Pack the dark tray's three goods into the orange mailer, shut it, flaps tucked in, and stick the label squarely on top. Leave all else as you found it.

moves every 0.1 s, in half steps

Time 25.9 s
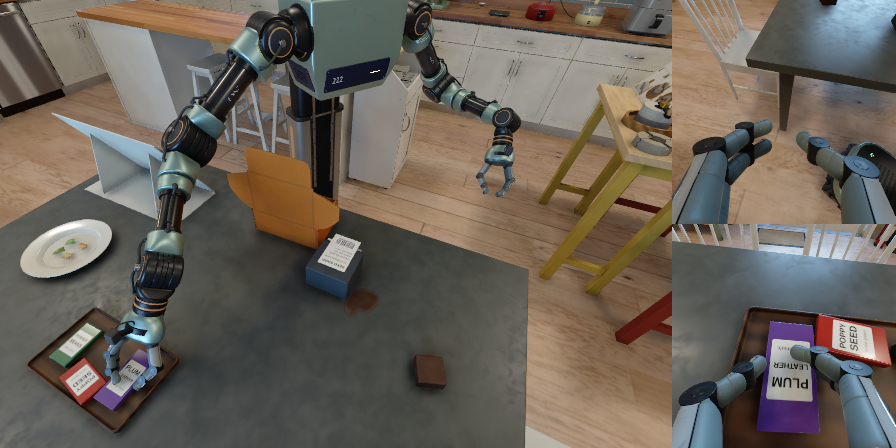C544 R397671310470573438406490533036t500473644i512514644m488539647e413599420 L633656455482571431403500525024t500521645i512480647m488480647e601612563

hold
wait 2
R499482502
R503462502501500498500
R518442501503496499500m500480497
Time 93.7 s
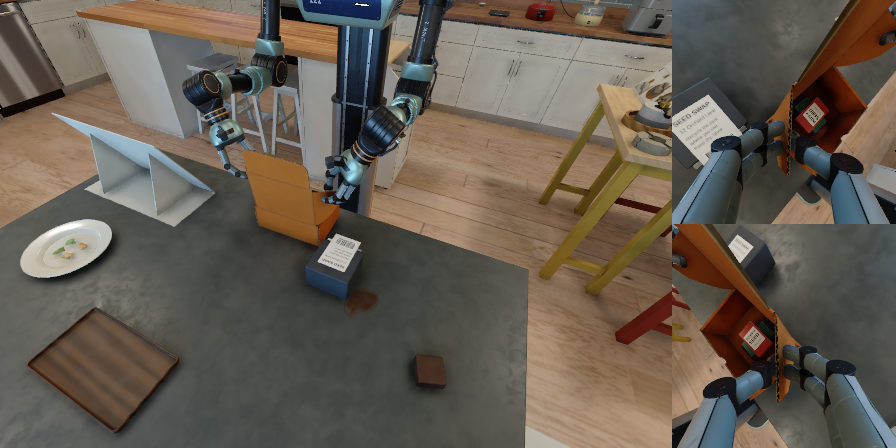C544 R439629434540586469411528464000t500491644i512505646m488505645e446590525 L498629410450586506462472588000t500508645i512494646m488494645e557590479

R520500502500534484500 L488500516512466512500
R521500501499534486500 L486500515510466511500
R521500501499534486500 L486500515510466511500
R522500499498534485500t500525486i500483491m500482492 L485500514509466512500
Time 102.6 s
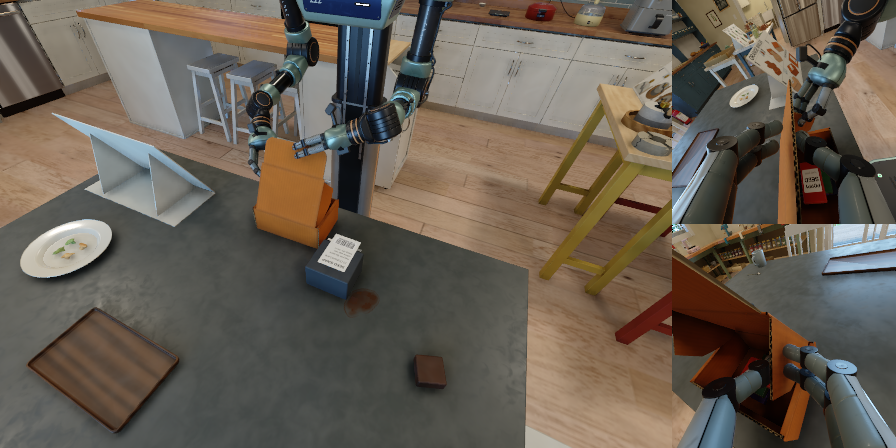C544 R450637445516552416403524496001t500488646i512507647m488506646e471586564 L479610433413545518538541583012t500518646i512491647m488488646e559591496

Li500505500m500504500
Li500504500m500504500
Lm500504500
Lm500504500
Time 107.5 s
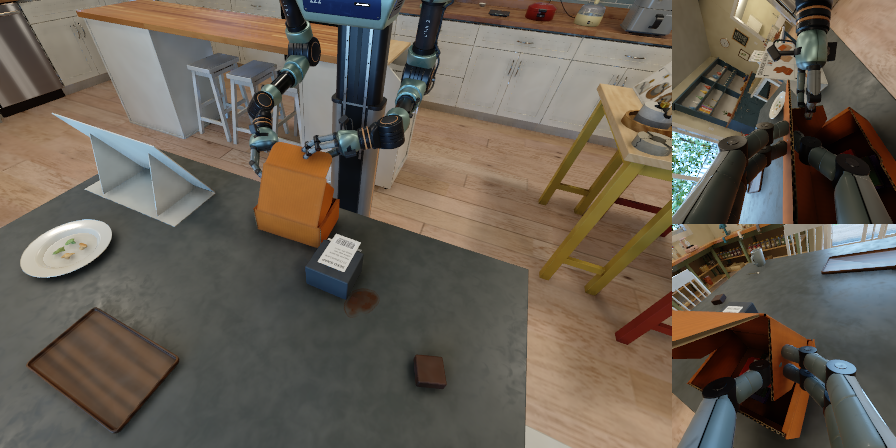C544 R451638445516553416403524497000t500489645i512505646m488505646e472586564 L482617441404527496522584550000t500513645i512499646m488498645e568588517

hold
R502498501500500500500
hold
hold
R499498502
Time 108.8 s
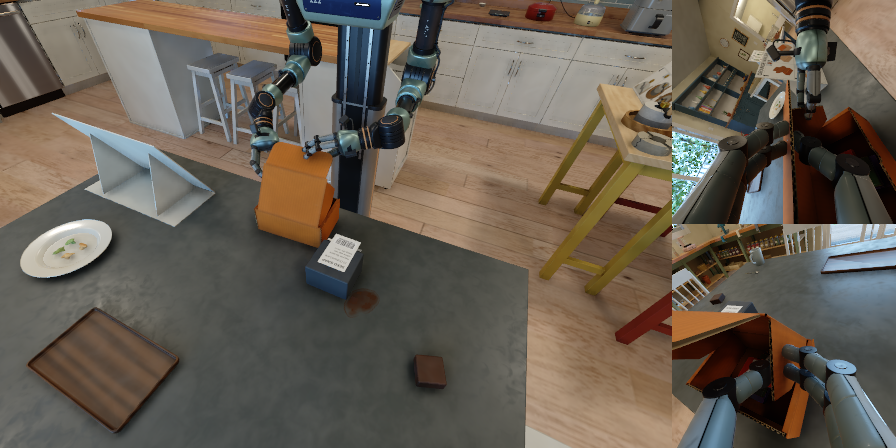C544 R451638445515553416403523498000t500489646i512506646m488506647e474585563 L483617441404528496522584550000t500513644i512499646m488498645e568588517

Rt500498500i500502500m500503500
Rt500497499i500504499m500504499 L502500501
Rt500495499i500508500m500509500 Lt500479489
Rt500485499i500516500m500516500
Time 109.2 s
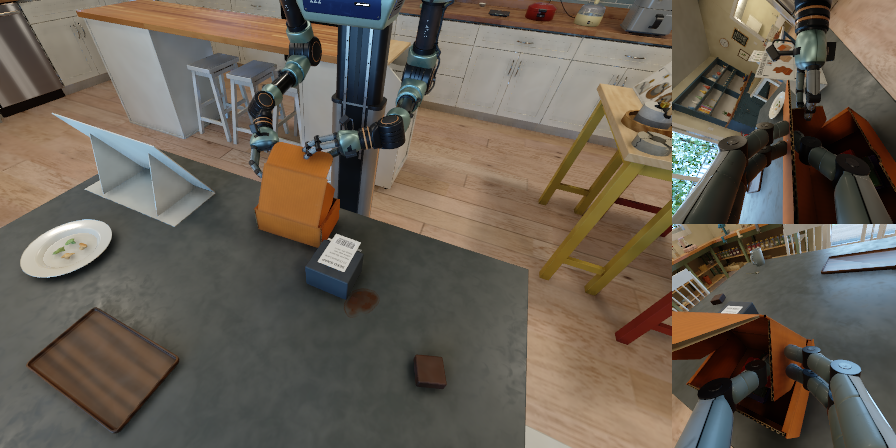C544 R451638445515553416403523497008t500485645i512509646m488510646e473585563 L483617441404528496522584550000t500513644i512499646m488498645e568588517

Rt500489500
Rt500494500
hold
R500504507
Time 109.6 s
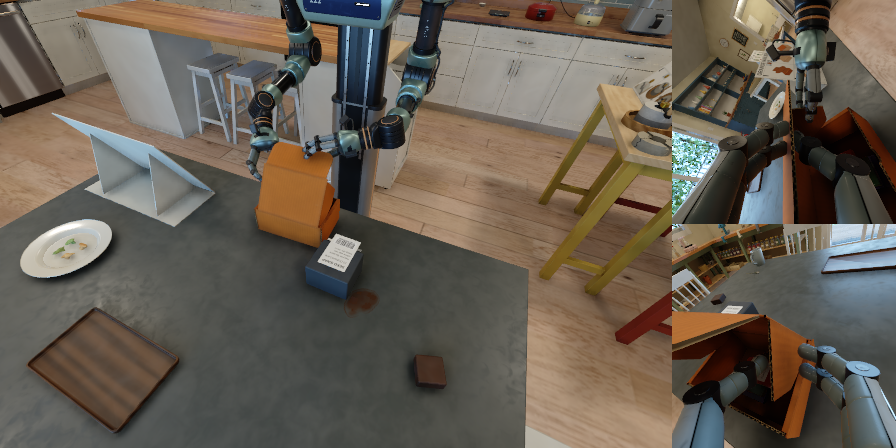C544 R451638445515553416403523497031t500474645i512523646m488523646e473585563 L483617441404528496522584550000t500513645i512499646m488498645e568588517

R502512527498496499500
R507520546
R508524556
R498516557501498498500t500493500i500508500m500507500
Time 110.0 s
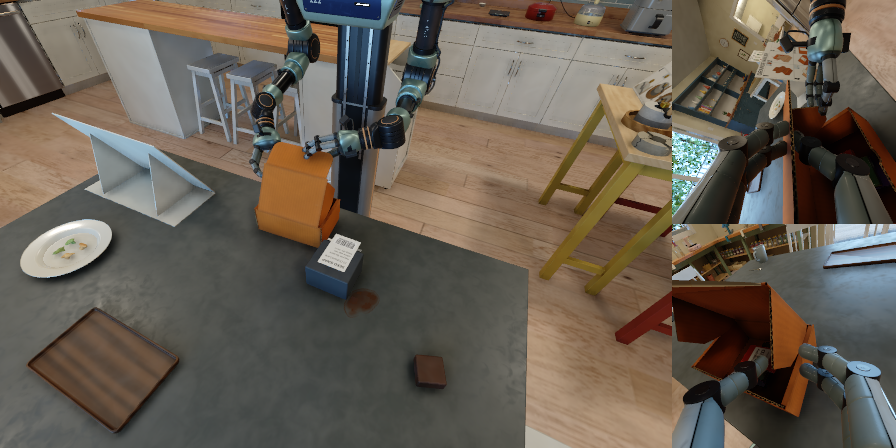C544 R452642453517552416403524495032t500475645i512523646m488524646e472583570 L483617441404528496522584550000t500513645i512499646m488498645e568588517

R464486548505494496500t500485500i500516500m500516500
R438456525508490491500t500485500i500516500m500516500
R436436489515486483500m500511500
R443428459520482479500
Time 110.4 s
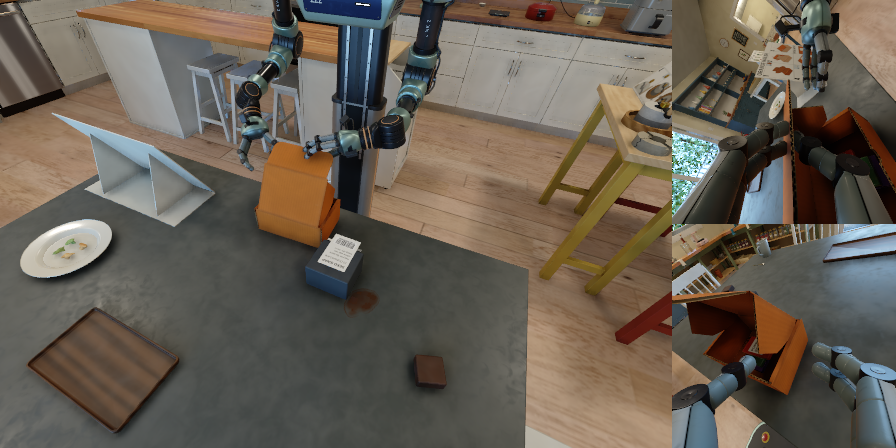C544 R444637459524555420405529491059t500461645i512537646m488538647e453583577 L483617441404528496522584550000t500513645i512499646m488498645e568588516

R451428442521480477500
R461440432522478476500
R479466419522478476500
R495488404521480477500
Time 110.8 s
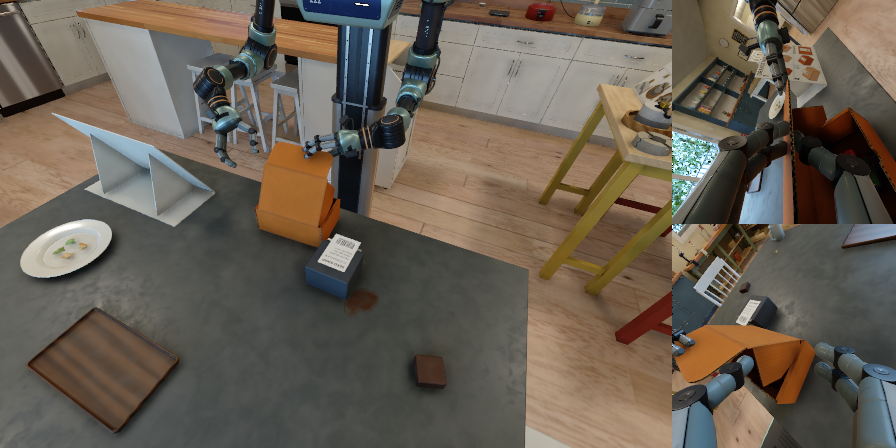C544 R434623444548561436415549483064t500459645i512540646m488540647e433587556 L483617442404528496522584550000t500513645i512499646m488499645e569588517

R511510397519482481500
R523522400517484484500
R532528405515484483500
R538532413514486485500
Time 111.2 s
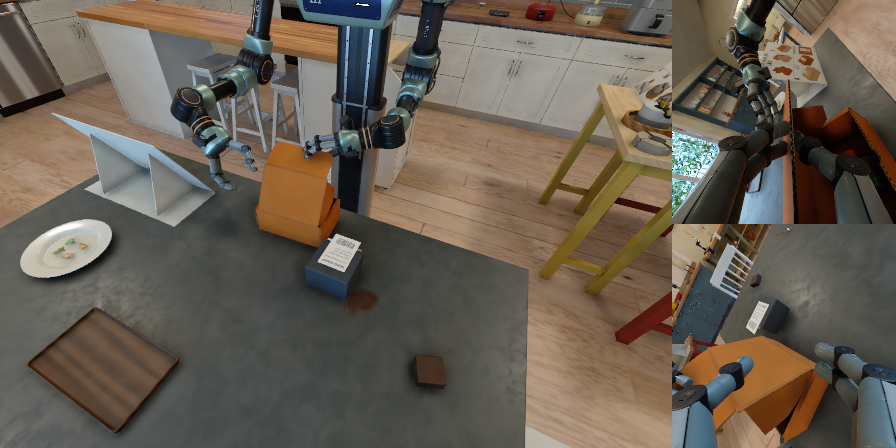C544 R439627423564560451425563479064t500459645i512540646m488540647e434587523 L483617441404528496522584550000t500513645i512499646m488498645e568588517

R555542435514488488500
R576550455512488488500
R589554477510490492500
R586552489509494494500
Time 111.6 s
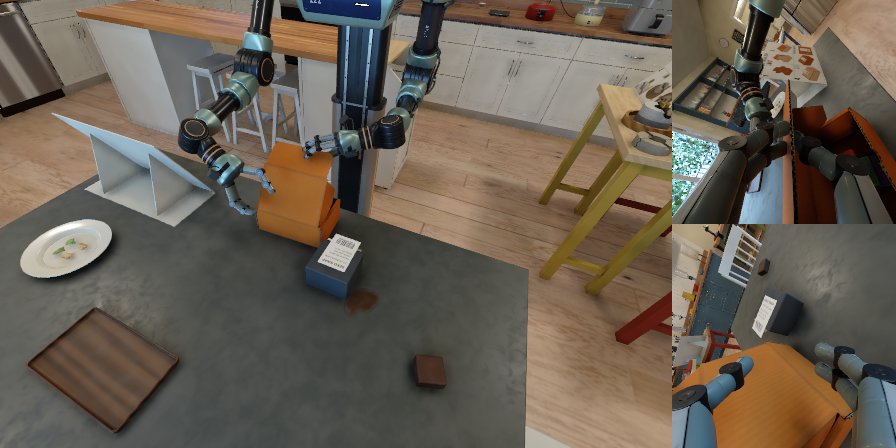C544 R454637412573557463434572479064t500459645i512540646m488540647e440582505 L483617441404528496522584550000t500513645i512499646m488498645e568588517

R569546498506496494500
R552538503504496498500
R532530510
R517526515500500500500
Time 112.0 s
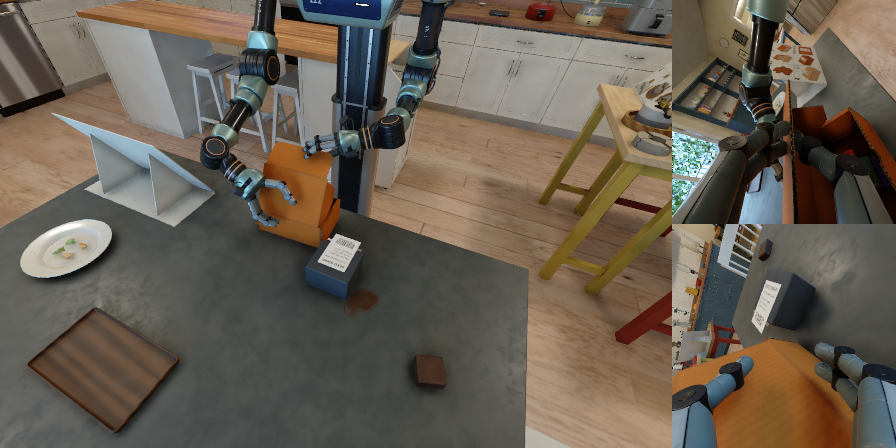C544 R466646412576556467436574479064t500459645i512540646m488540647e444580501 L483617441404528496522584550000t500513645i512499646m488498645e568588517

R509526520
R507520519
R504512512
hold
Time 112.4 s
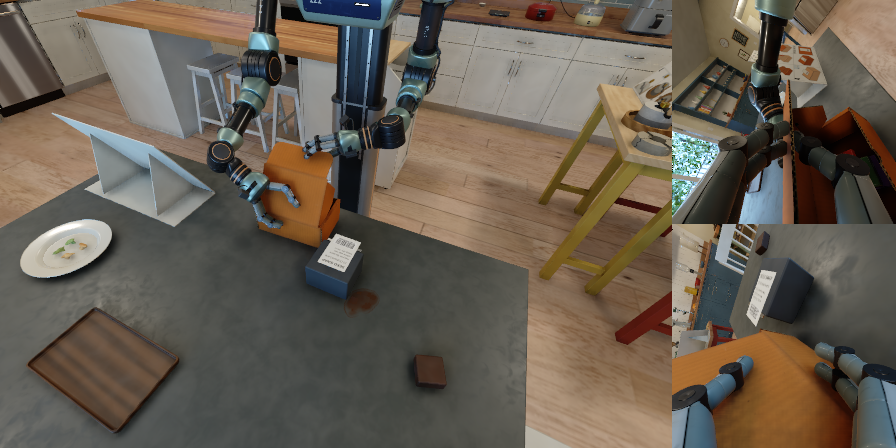C544 R468651415576556467436574479065t500459645i512540646m488540647e445581502 L483617441404528496522584550000t500513645i512499646m488498645e568588517

hold
L502502501499500502500
R502500504 L501508505487502506500
R504502505503500499500 L503514511473504510500
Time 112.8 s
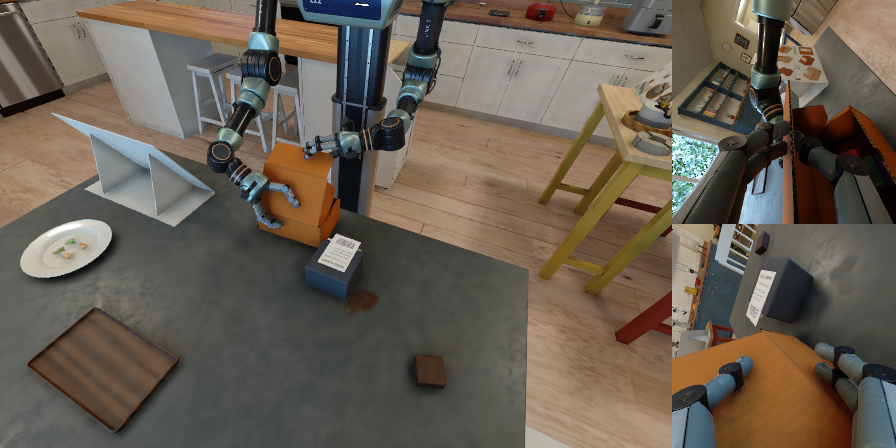C544 R467651415576556467436574479065t500458645i512540646m488540647e445581502 L483617442403525496521586546000t500513644i512499646m488498645e569588517

L504518512466504510500
L502520508464502509500
L503522507462502509500
L502522504463502510500
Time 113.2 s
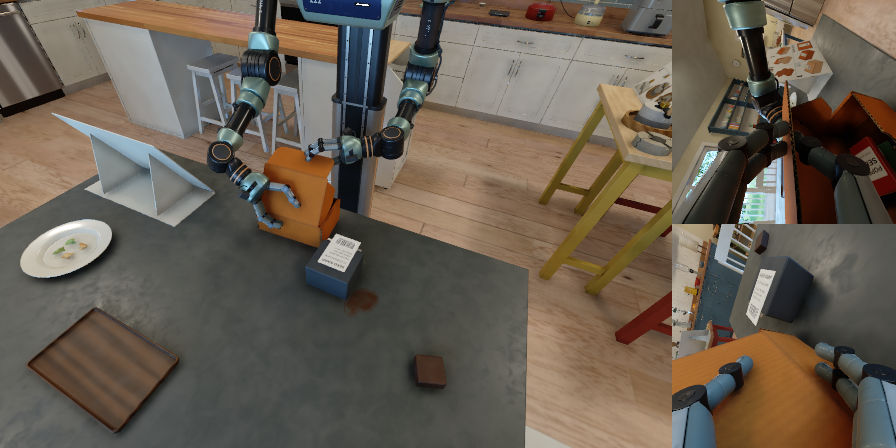C544 R468651415576556467436574480065t500458645i512540646m488541646e445581502 L484622444402515492514597519000t500513644i512499646m488499644e570588518

L501524503463502510500
L502524501464500509500
L500524500463500508500
L499522497463500508500
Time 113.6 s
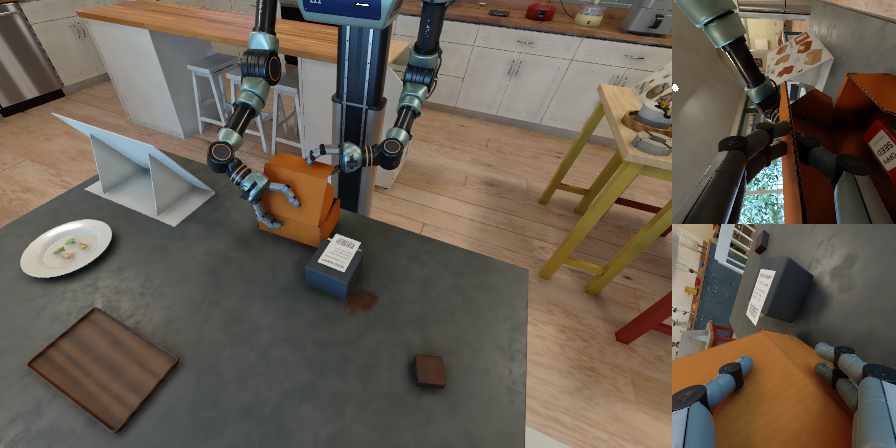C544 R468651415576556467436574480065t500458645i512540646m488541646e445581502 L484626444401506490507599493000t500513645i512499646m488498644e570588517

L499522495463500508500
L499522495464500506500
Rt500500501 L497522493462500505500
L498520492462500505500
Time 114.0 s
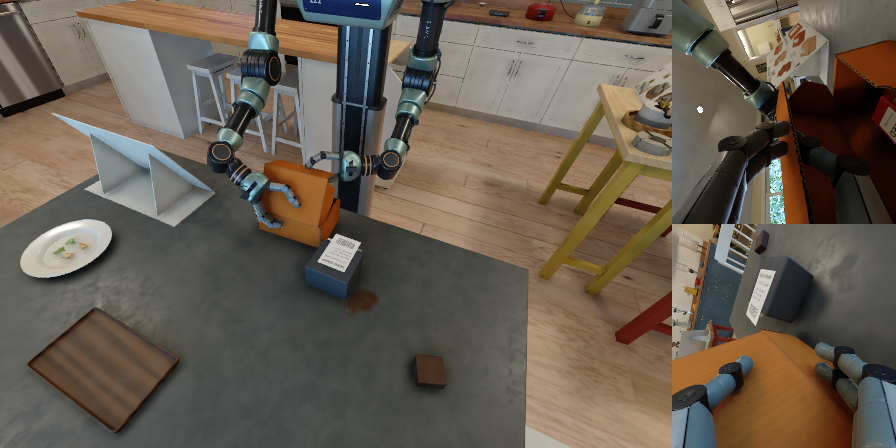C544 R468651415576556467436575480065t500458645i512540646m488541646e445581502 L484630444401499490502595470000t500513645i512499646m488498644e568589512

L496520491462498505500
L496520491467498504500t500484493i500516491m500514493
L497522493481500500500t500494498i500506498m500505498
L497524498497500498500t500501500i500499500m500499500
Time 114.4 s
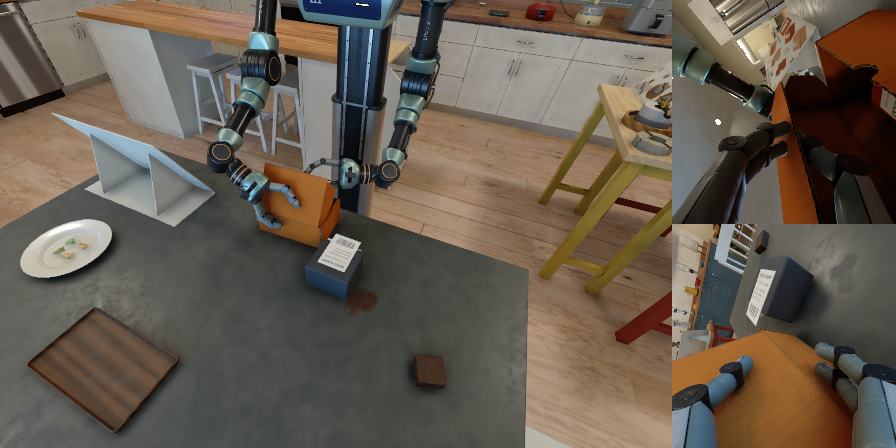C544 R468651415576556467437575480065t500458646i512540646m488541646e445581502 L483635442401493490499586449000t500514645i512499646m488497645e566591507

Rt500500499 L496522502515500495500t500502499i500497500m500498500
L496516507529500494500t500503499i500496500m500498500
L495510509536500494500t500503499i500495500m500499499
L495508509538502495500t500508500i500486500m500492499
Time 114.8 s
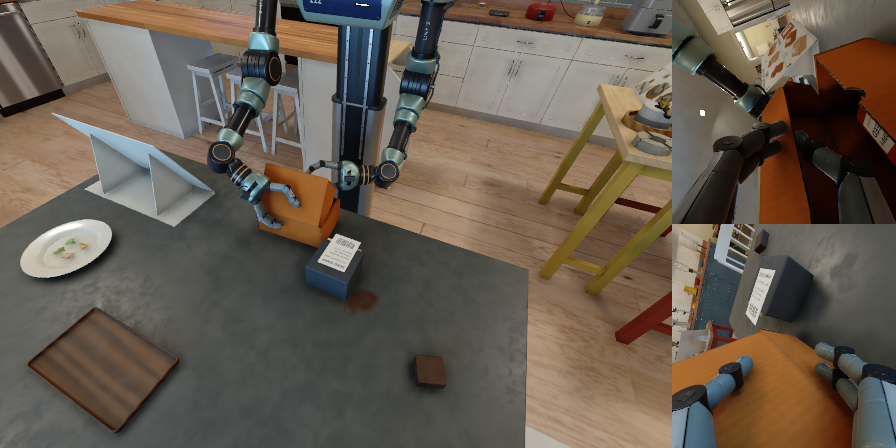C544 R468651415576556467436574480065t500458645i512540646m488541646e445581502 L483638443401499489502595468009t500518645i512495646m488489646e566590507

L499506506539500498500t500506501m500491500
L500504504539500498500t500502501i500489501m500491500
L497502505537500497500t500497501m500495500
L497502505537500497500
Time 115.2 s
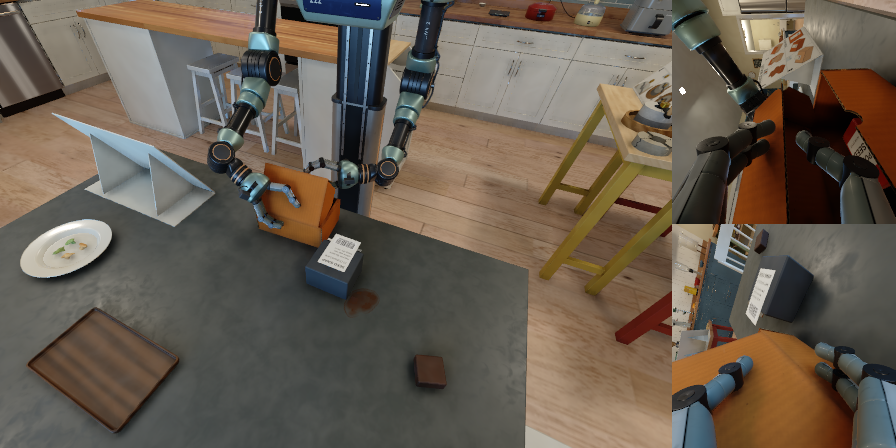C544 R468651415576556467436574480065t500458645i512540646m488541646e445581502 L483639444401503490504600496024t500520646i512482647m488476646e566590509

Rm500499501 L497500505537498497500t500498500i500499500
L500500504535498493500m500504500
R502500504498500499500 L500500504534500490500m500506500
R502500504497500501500 L501500503534500486500m500508500
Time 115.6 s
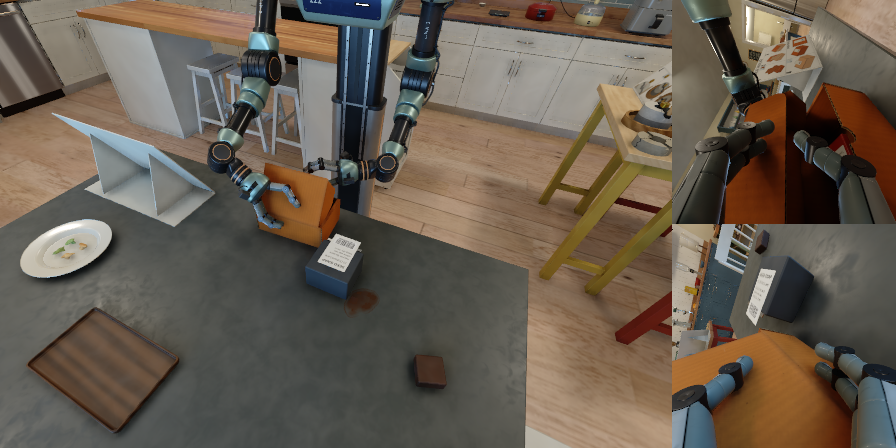C544 R468651416576556467436574479065t500458645i512540646m488541647e445581502 L483639445401511491509597521024t500519646i512482647m488474647e567590511

Rm500499500 L501498503535500484500m500510499
R501498505497498501500t500500501 L500498504535500484500m500511498
L501498503533500485500m500510498
R501500505497496501500m500499499 L501498503530500485500t500496500i500504500m500508499
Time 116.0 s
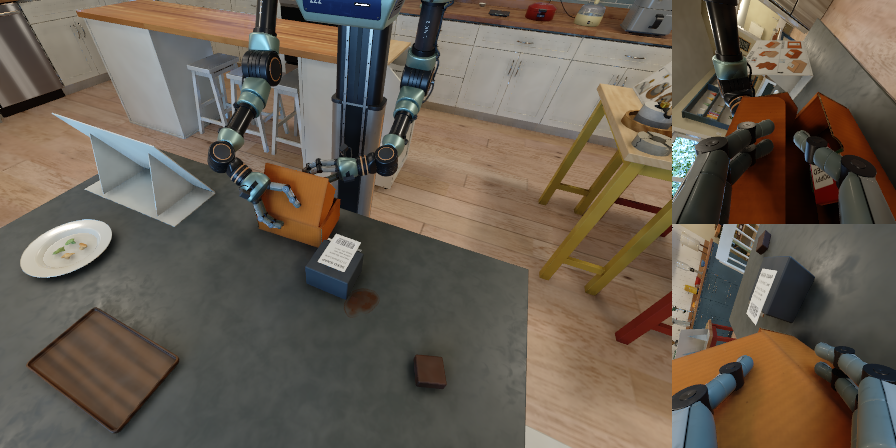C544 R468651416576556467436574478065t500458646i512540646m488541647e445582503 L483639445403524495519587545020t500519646i512482647m488482647e567589514

R504502509490492505500 L503508507514500492500t500495500i500505500m500506500
R504502512480486509500 L505520510497500501500t500495500i500505500m500505500
R504502516477482512500 L506526513490500505500t500495500i500505500m500505500
R504502516477482512500t500500499m500501500 L505524510487500506500t500495500i500505500m500505500
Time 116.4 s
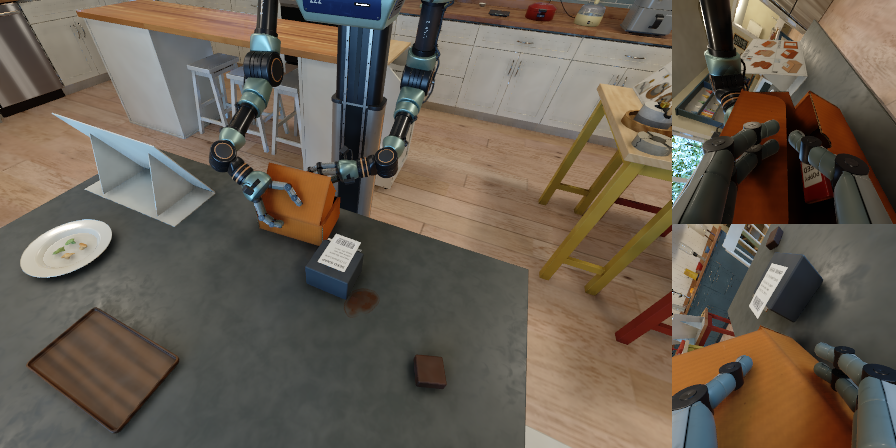C544 R468651417576556467435566462066t500457646i512540646m488540646e446583504 L484644448403523495519588544007t500513646i512488647m488488647e567589514

R502506515477482512500t500501499 L504522509487500506500t500495500i500505500m500505500
R502508515475480511500 L503520507488500504500t500495500i500505500m500505500
R501508517477480512500 L503520507489500503500t500495500i500505500m500505500
R500510519477480512500t500502500 L505520508491500504500t500497499i500503499m500501500
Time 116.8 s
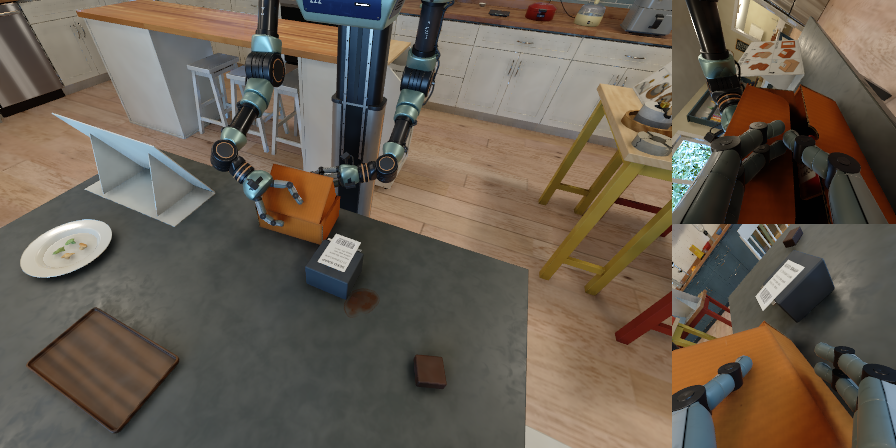C544 R469651419576555466437554444066t500457645i512540646m488540646e447583506 L485648450402520494516592537000t500507646i512493647m488497646e567589512

R499512521476480513500 L505518508491498504500t500489495i500509496m500506497
R498514522476480513500t500502500 L503514507491498504500t500480489i500515492m500513493
R499516521476480513500 L501506505493500503500t500479488i500516492m500514493
R498518520477480514500 L500500504496502502500
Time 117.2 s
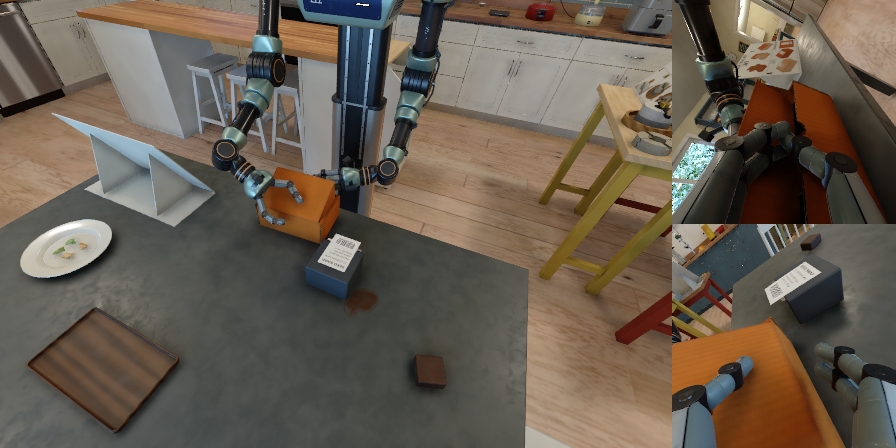C544 R469652420577554466441540430065t500458645i512540646m488540646e447584508 L486652451402518492514593533000t500503644i512498644m488500644e567590511

R495520520480482514500 Lt500478486i500516492m500514492
R494522522483486513500 L498494499i500515492
R493526524483486513500 L503486511
R492528525483484513500t500501501 L512478523t500479487m500512493
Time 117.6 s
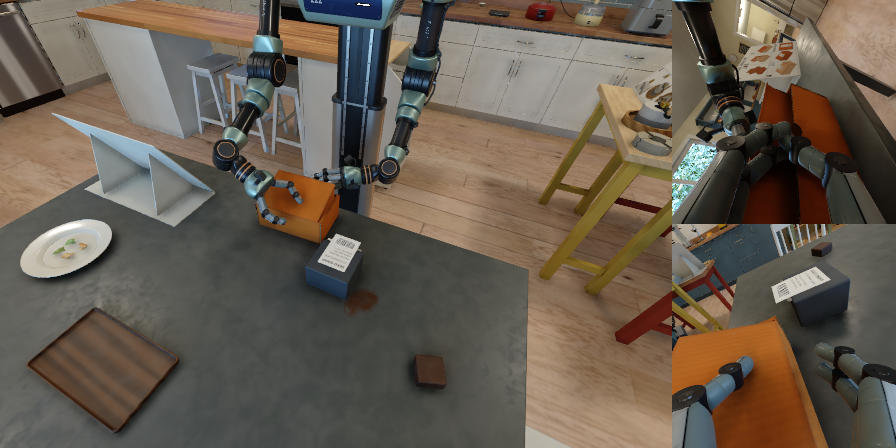C544 R469652421577554466446527420064t500459645i512540646m488540646e447584508 L487651455402517493514594532000t500502643i512499644m488505643e568589513

R492528525485484514500 L526464523t500481489i500513493m500508495
R494520517486488512500 L542454511
R496508507485490510500 L563444501t500484490i500511494m500508495
R498508508485490510500 L573438488499500502500t500491495i500506497m500503498
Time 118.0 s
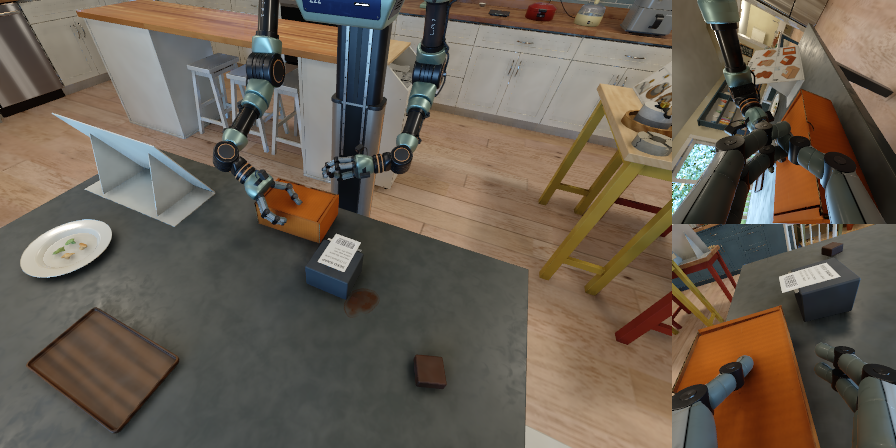C544 R469654423577555467451516414065t500458646i512540646m488540646e447585509 L498641456402518493514594532000t500502643i512498645m488502644e577586520

R497510510488490509500 L560446485t500496497i500503499m500499500
R494514510490492508500 L542460488t500501500i500499501m500496502
L520478494t500502500i500498501m500495502
Rt500499500
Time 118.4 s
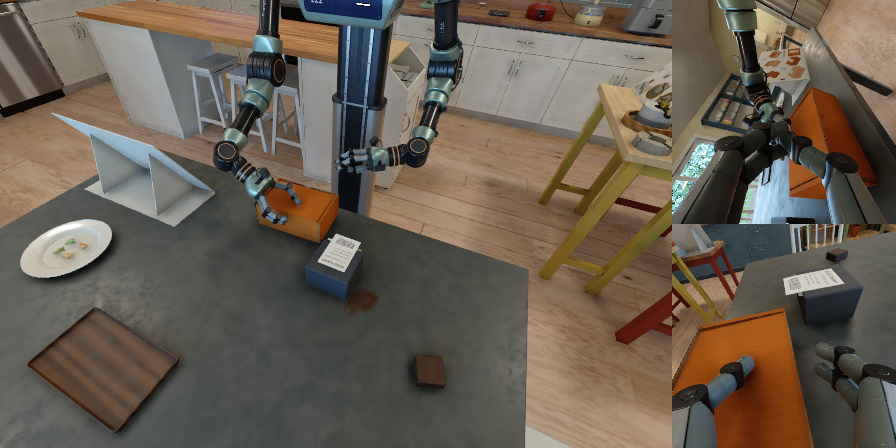C544 R469654423577554467454512412064t500459646i512540646m488540646e446585509 L506634453402517493514594532000t500504644i512496646m488500644e589583521

L497498501t500501500
R491516511496498507500 Lt500501500m500496502
Lt500502500m500495502
hold
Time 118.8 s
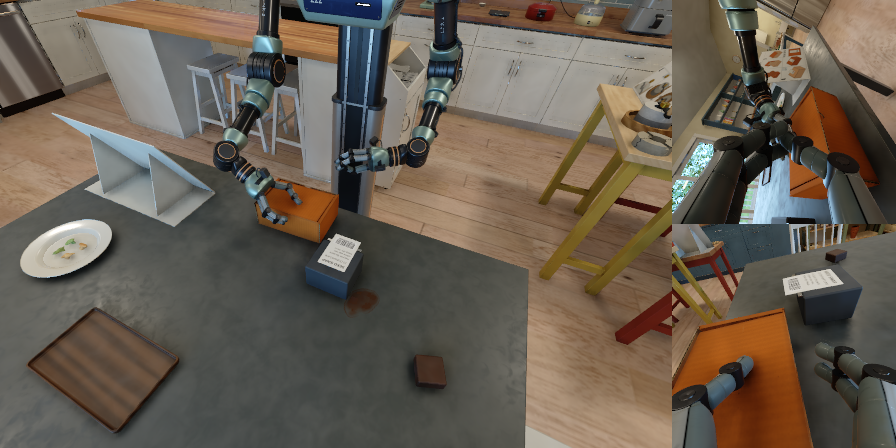C544 R469654423577554466454511412065t500459646i512540646m488540646e446585509 L506634453402517493514594532000t500505644i512496646m488499644e589583521

hold
Lt500502500
L496498502m500494502
L493498503t500502500
Lt500502500
L497500501i500501500
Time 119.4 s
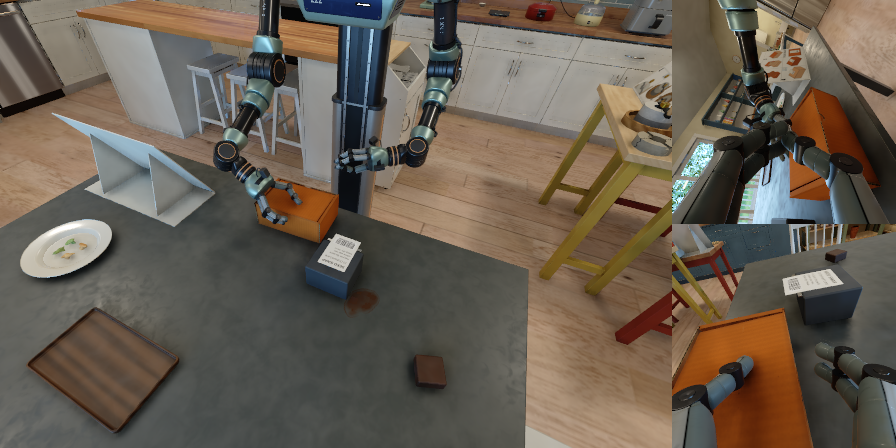C544 R469654423577554466454511412065t500458646i512540646m488540646e446585509 L505634454402517493514594532000t500506643i512496646m488495646e588583521

Lt500497498i500504499m500503499
Lt500487493i500511495m500511495
R492506509 L503502490501496498500t500490495i500508496m500509496
R491484504 L511508470500490496500t500503499i500496499m500497499
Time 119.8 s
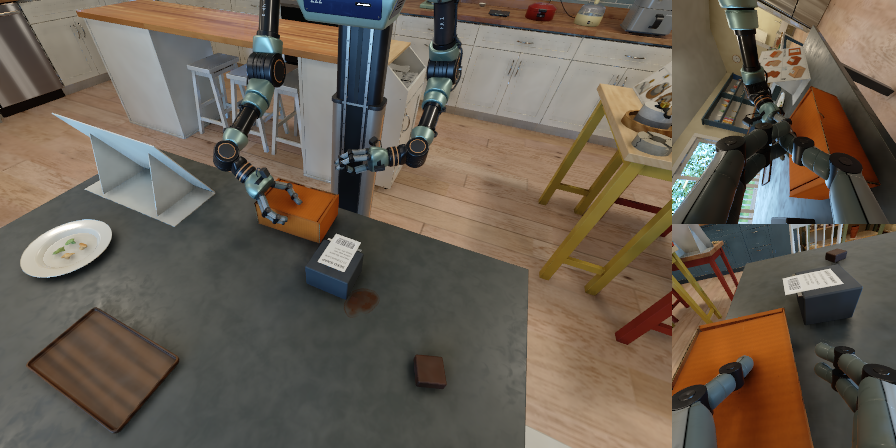C544 R469654424577555467454511412065t500458646i512540646m488540646e447585510 L506634453402517492514594532000t500504642i512498645m488497645e588583520

R489458498 L522514448501484494500t500517502i500484501m500484501
R488434493 L534520429503480490500t500521503i500481502m500480502
R482420499t500505500i500495501m500495500 L544522416503478490500m500484502
R470412507499500502500 L545522415502478492500t500508502i500492501m500492501
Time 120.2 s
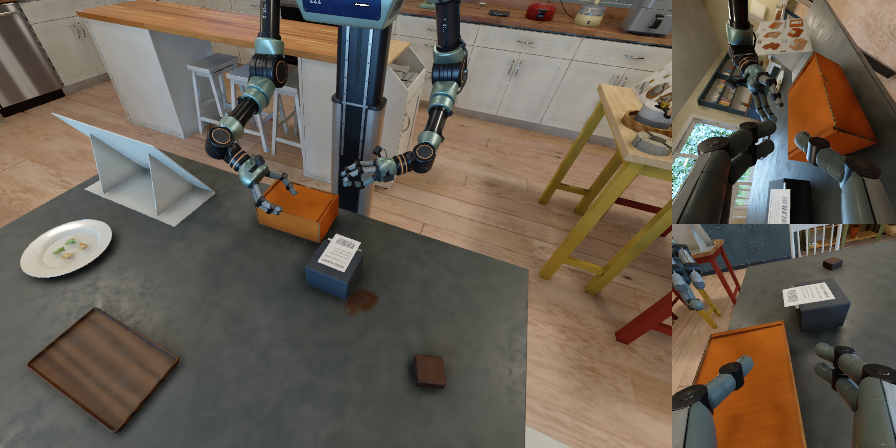C544 R466644423576556467454509412065t500458646i512540646m488540646e448587514 L511638440404523481515592535020t500520644i512484646m488483646e592584513

R450414517501504503500t500505500i500495500m500495500 L545522415502478492500t500501501m500498500
R432428524503510507500t500505500i500495500m500495500 L543520414503480495500
R420436529504516509500t500505500i500495500m500495500 L538518413503480499500
R418438532504518509500t500505500i500495500m500495500 L535518411502480504500t500499500
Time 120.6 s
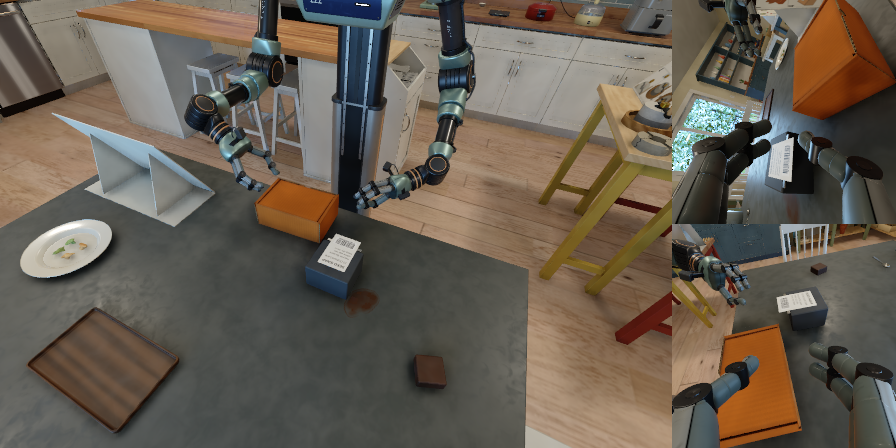C544 R452626427570561462447508415051t500466646i512533647m488533646e442589523 L522643418410526466512591540028t500524645i512479647m488478647e594585502

R419438533501520510500t500505500i500495500m500495500 L533514422504480505500t500499500m500501500
R424438533501522510500t500505500i500495500m500495500 L525510443502484504500
R423436535501524510500t500505500i500495500m500495500 L517506464501488503500t500499500i500501500
R423434538499524509500t500506500i500495500m500495500 Lt500499500
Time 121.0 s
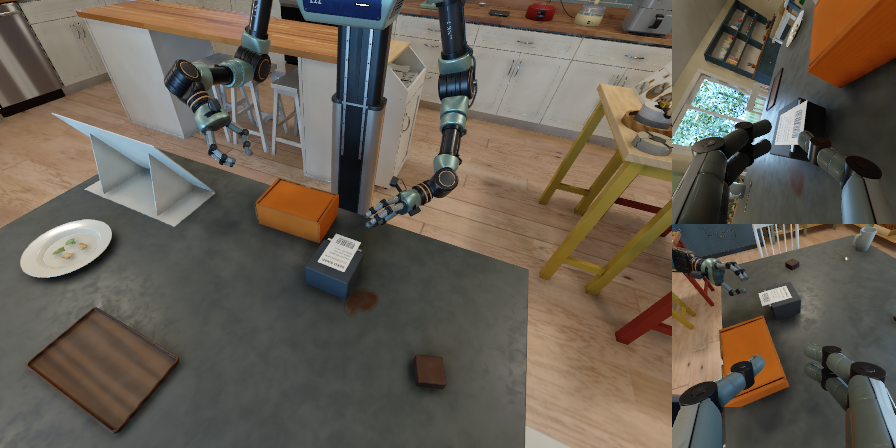C544 R437614433560566454435505424041t500471646i512528647m488529647e429588535 L527646405413524457504590542026t500523645i512479647m488479646e592586493

R426434537497524505500t500506500i500495500m500495500
R427432535497524505500t500506500i500495500m500495500
R427432535497522505500t500506500i500495500m500495500
R428432534498522503500t500506500i500495500m500495500
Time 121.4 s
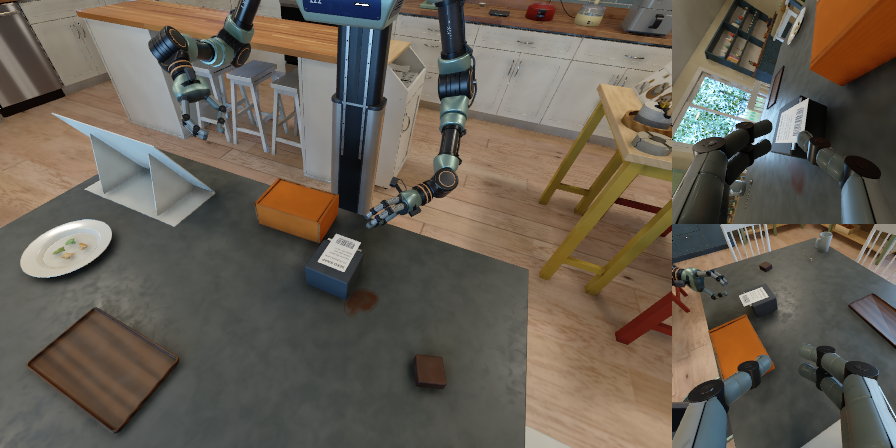C544 R418599441545568443421500438026t500479646i512522647m488522646e410578550 L528646404414524456504591542025t500522645i512480647m488479646e592586493

R429432532498520503500t500506500i500495500m500495500
R426432533500518504500t500506500i500495500m500495500
R437440527502516504500t500506500i500495500m500495500
R451452519504512505500t500506500i500495500m500495500
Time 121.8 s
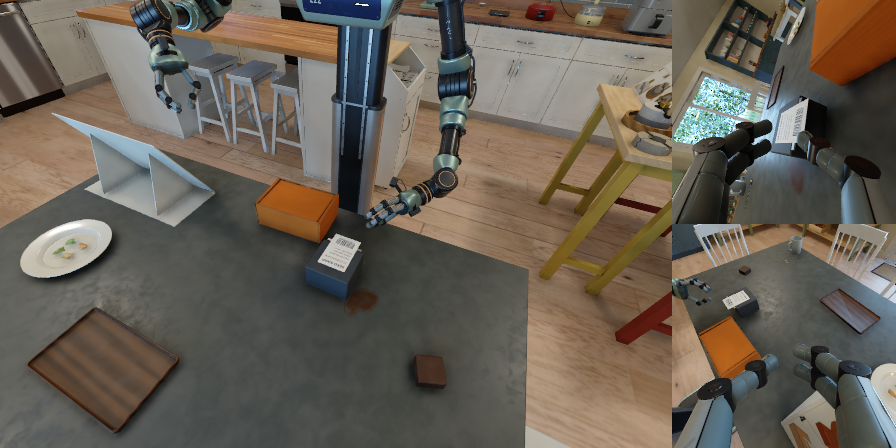C544 R403585447535570437414498450013t500486646i512516647m488516647e389554562 L528646404414524456504591542025t500522645i512480647m488479646e592586493

R470472510502508504500t500506500i500495500m500495500
R488486504t500506500i500495500m500495500
Rt500505500i500495500m500495500
Ri500495500m500495500
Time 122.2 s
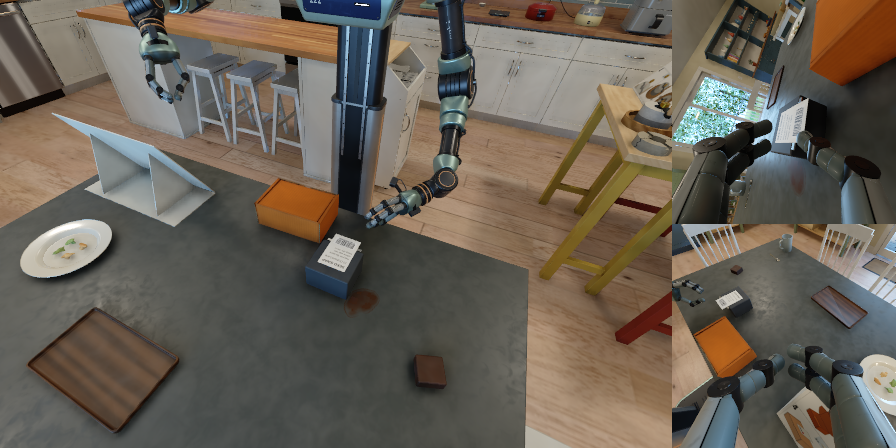C544 R399581448532571437412497453001t500493646i512511647m488511647e384545564 L528646404414524456504590542025t500522645i512480647m488479646e592586493

Ri500494500m500495500 L502498501
Rt500501500i500495500m500495500
Rt500504498i500497499m500497499
R503500502t500511494i500492496m500493496 L504498500
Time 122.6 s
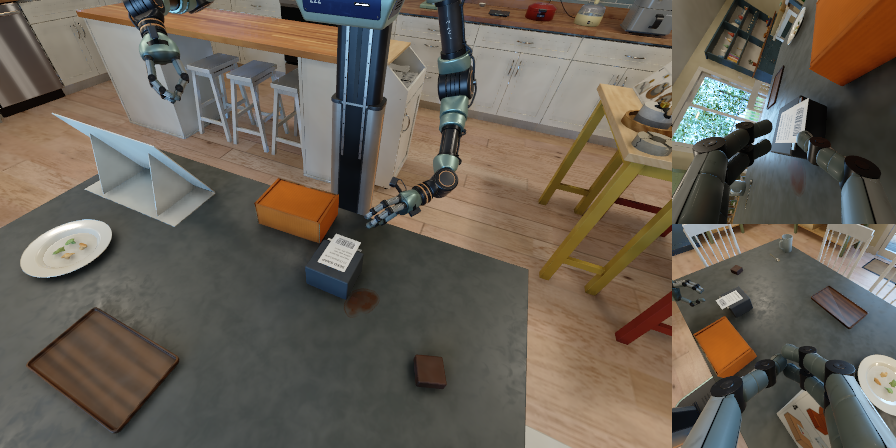C544 R399581448532571437412497453000t500495646i512505647m488506647e384545564 L528646404414524456504590542025t500522645i512480647m488479646e592586493

Rt500516491i500489494m500489494
Rt500521487i500484491m500484492
R501498503t500513493i500489495m500490496
Rt500506497i500495498m500495498
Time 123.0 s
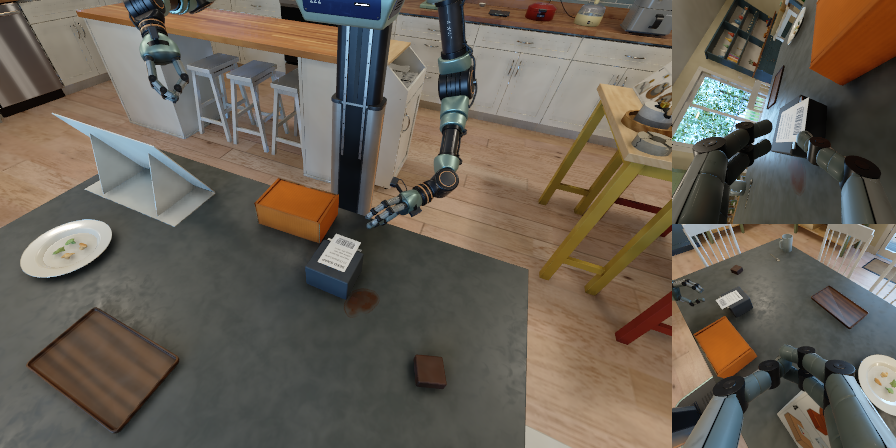C544 R399581448532571437412497453000t500499643i512503645m488504645e384545564 L528646404414524456504590542025t500522645i512480647m488479646e593586493

Rt500499500i500501500m500501500 L500502500
Rt500498500i500501500m500501500 L491516495
Rt500499500m500501500 L480530490
L471538487
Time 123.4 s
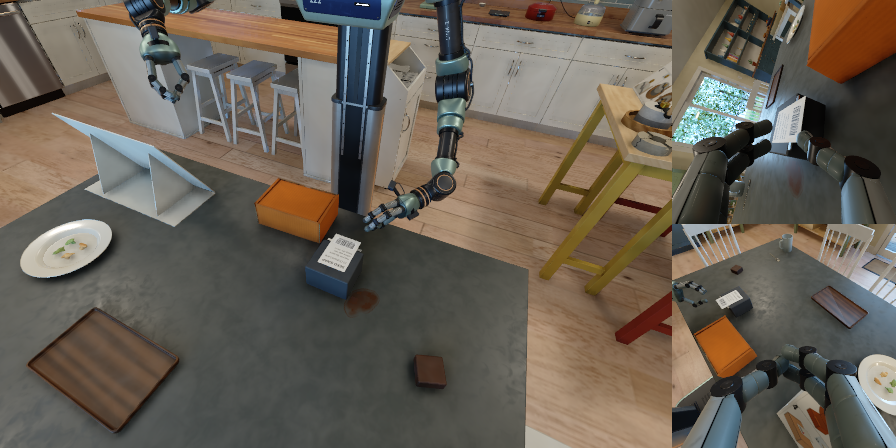C544 R399581448532571437412497453000t500497644i512505646m488505646e384545564 L526649403414524456503591542025t500522645i512480647m488479646e589587491

L469538486
L468528488500502500500
L472518488
Rt500501500 L475510487
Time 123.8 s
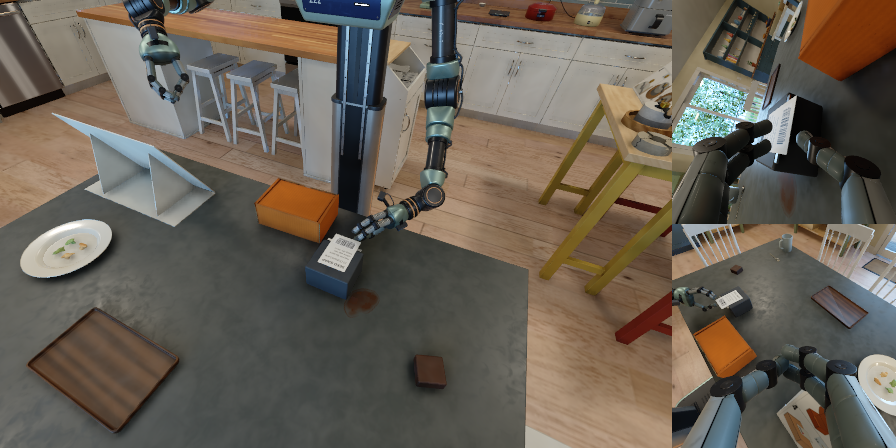C544 R398582448532571437412497453000t500497644i512505646m488505646e384545564 L519656399413524456503591542025t500522645i512480647m488479646e580589483

L474508489
Ri500499500 L474506489
Rm500499500 L477504488t500497500i500505500m500504500
L487502494t500496500i500506500m500505500
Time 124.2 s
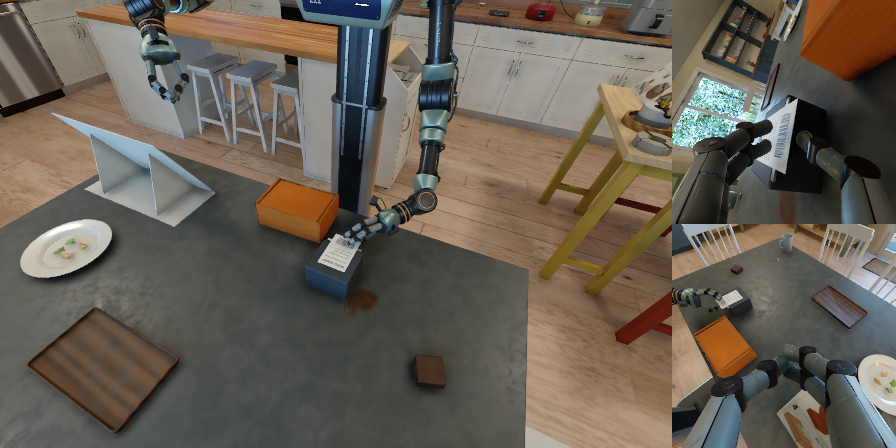C544 R399581448532571437412497453000t500497644i512505646m488506646e384545564 L514657397413524456503591542025t500522645i512480647m488479646e575589479

L497498498t500496500
L503496502t500496500i500506499m500505500
Rt500501500 Lt500496500i500506499m500505500
L503496502t500496500i500505500m500505500
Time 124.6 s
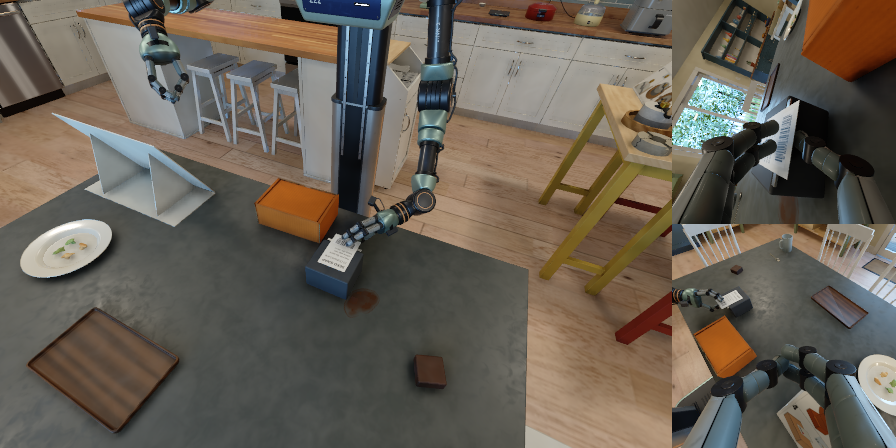C544 R399581448532571437412497453000t500497644i512505646m488505646e384545564 L513657397413524456504591542012t500516645i512488646m488486647e574589479

Lt500496500i500505500m500505500
L502496501t500496500i500504500m500505500
Lt500496500i500505500m500505500
L502496501t500496500i500504500m500505500
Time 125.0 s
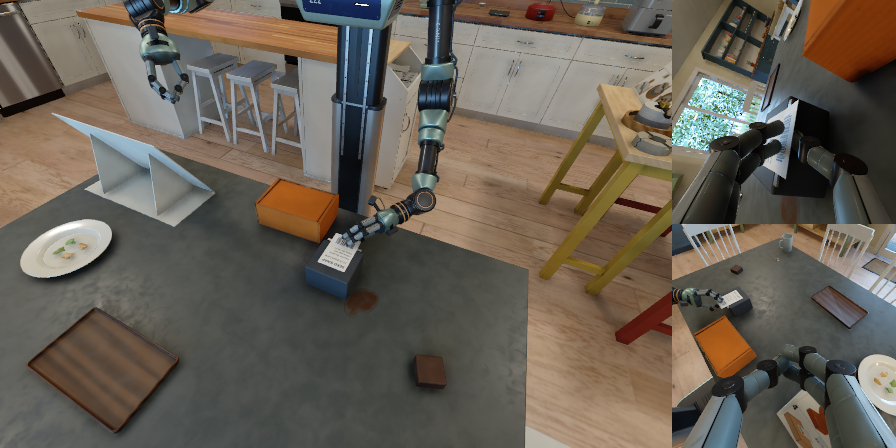C544 R399582448532571437412497453000t500497644i512505646m488505646e384545564 L513657397413524456504591542003t500512645i512493647m488491647e575589480

Lt500495500m500500499
Lt500496499i500503499m500505498
L500498500t500488493i500509495m500513494
Lt500480488i500516491m500521490
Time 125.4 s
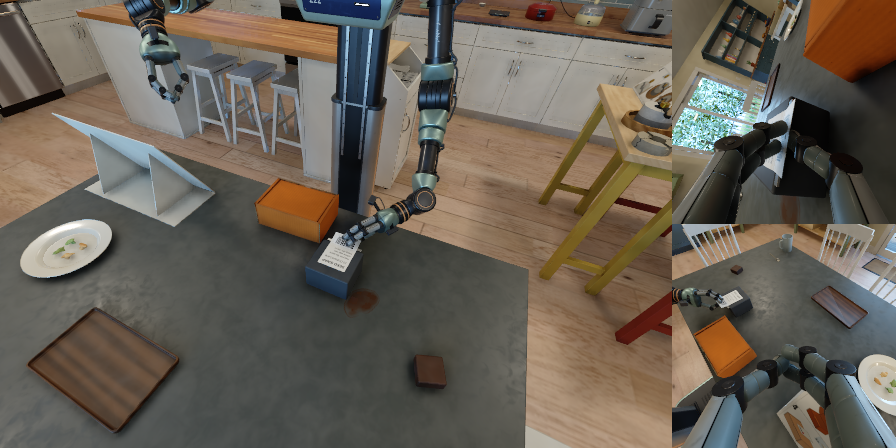C544 R399581448532571437412497453000t500497644i512505646m488505646e384545564 L513657397413524456504591542000t500509645i512496646m488491647e575589480

L502498501t500478487i500518490m500522489
hold
hold
R497494498501500498500 L504488505
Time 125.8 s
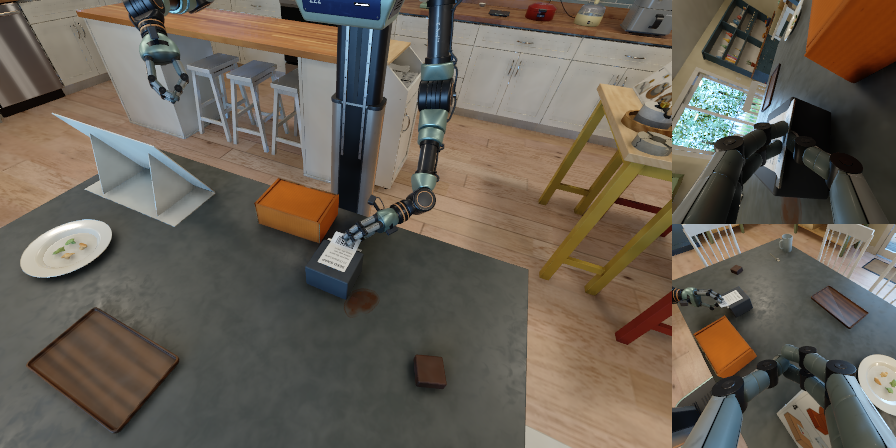C544 R398581448532571437412497453000t500497644i512505646m488505646e384545564 L512656396413524456504591542000t500507644i512497645m488493646e575589480

R492492493503502495500 L506476506m500521489
R496492495 L506470509
R500496500 L504464505
L502456504
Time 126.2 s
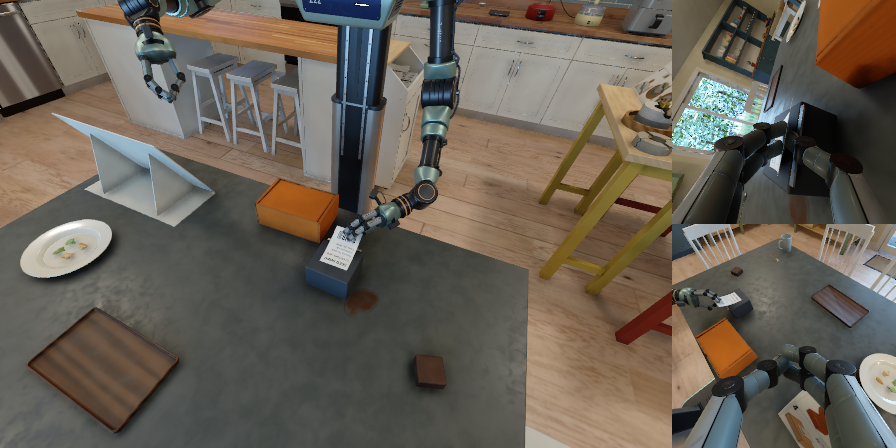C544 R397581447533571438412500453000t500497644i512505646m488505646e385548562 L513651397413524456504590542000t500507644i512497646m488494646e579589485

L500446500i500518490m500518490
L498434496
L492428498499502502500
L463438510499514502500
